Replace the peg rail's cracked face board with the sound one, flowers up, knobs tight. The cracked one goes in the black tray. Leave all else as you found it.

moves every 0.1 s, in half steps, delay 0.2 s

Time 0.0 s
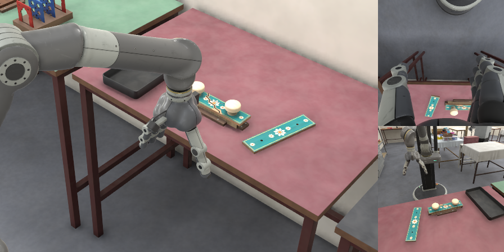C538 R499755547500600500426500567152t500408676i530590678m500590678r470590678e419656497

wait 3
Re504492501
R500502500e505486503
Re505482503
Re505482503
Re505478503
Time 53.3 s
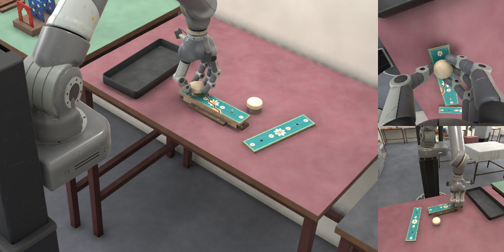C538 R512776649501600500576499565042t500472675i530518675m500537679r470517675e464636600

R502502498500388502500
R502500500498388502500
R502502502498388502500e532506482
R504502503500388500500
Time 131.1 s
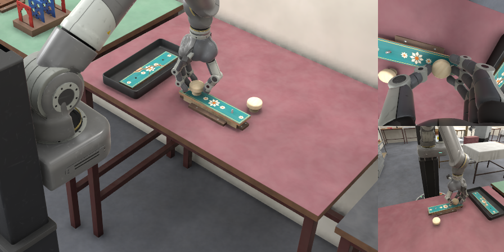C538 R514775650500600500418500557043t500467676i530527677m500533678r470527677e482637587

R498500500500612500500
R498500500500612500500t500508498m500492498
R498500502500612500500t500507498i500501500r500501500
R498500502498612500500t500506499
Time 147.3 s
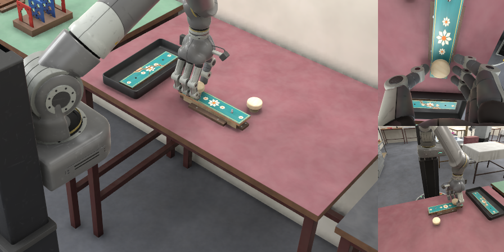C538 R513776650500600500441500420054t500460676i530537678m500538679r470537678e494641579

R502500502500504500500t500501500i500495500m500495500r500495500
R502500502500508500500t500505499i500498500m500497499r500498500
R502500502500516500500t500513496i500495498m500492497r500495498
R502500502500526500500t500521493i500492497m500488496r500492497
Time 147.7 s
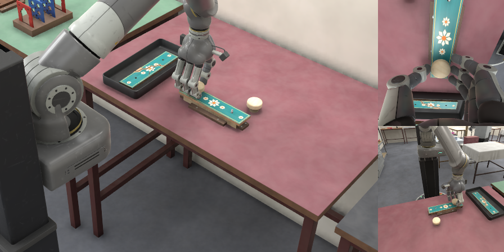C538 R513776650500600500439500421045t500465676i530531678m500532679r470531678e494641579

R500500500500548500500t500519494i500493498
R500498498500570500500i500494499m500483496r500494499
R498500498500590500500t500512497i500497500m500481496
R498500500500604500500t500510498i500499501m500484497r500499501e466486524
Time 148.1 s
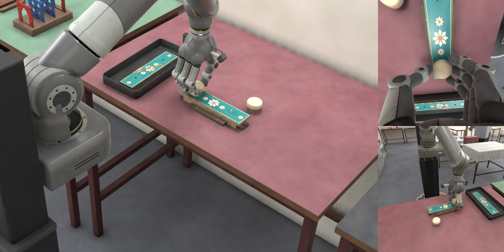C538 R514776651500600500423500437042t500471674i530524676m500535679r470524676e493640580

R498500500500610500500t500508499i500502501m500485498r500501501
R498500500500612500500t500507499i500503501m500487498r500503501
R498500500500612500500t500505499i500503501m500489498r500503501
R498500500498610500500t500504499i500504501m500491498r500504501
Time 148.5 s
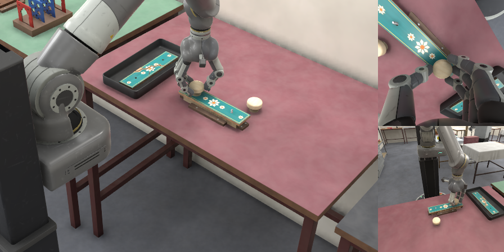C538 R514776650500600500400500508042t500470675i530522676m500535679r470522676e486638584

R498500500498610500500t500503499i500504501r500504501
R498500500500612500500t500503499m500492498
R498500498500610500500m500491498
R496500497500610500500t500506499i500500499m500490498r500500499
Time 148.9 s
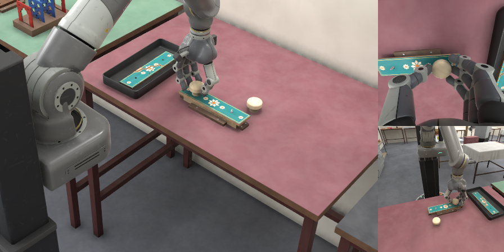C538 R513776650500600500441500581043t500467676i530526677m500533679r470525677e479636590

R498500500498610500500t500508498i500499500r500499500
R498500500498610500500m500489498
R498500502500610498500t500509498i500498500r500499500
R498500502500610498500r500498500e455504529
